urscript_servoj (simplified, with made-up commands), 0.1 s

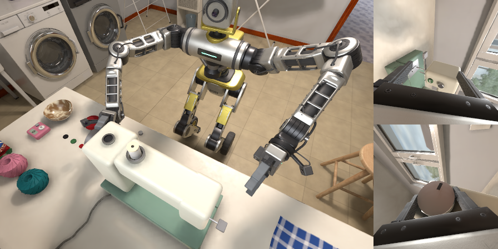R joints 94 28 -120 67 -76 -52 73, 697 -105 215, 72 52 46, 55 0 -84, 84. L joints -26 129 9 100 129 5 80, 603 358 201, 91 -22 -35, 31 -17 93, 110. Torso joints 232. Camera 848 291 711, -54 -30 -79, -49 87 1
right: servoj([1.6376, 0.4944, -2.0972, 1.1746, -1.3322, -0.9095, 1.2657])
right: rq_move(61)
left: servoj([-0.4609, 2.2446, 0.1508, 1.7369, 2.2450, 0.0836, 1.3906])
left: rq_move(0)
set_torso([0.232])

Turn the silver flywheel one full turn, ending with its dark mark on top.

right: servoj([1.6356, 0.4945, -2.0968, 1.1741, -1.3335, -0.9110, 1.2658])
right: rq_move(1)
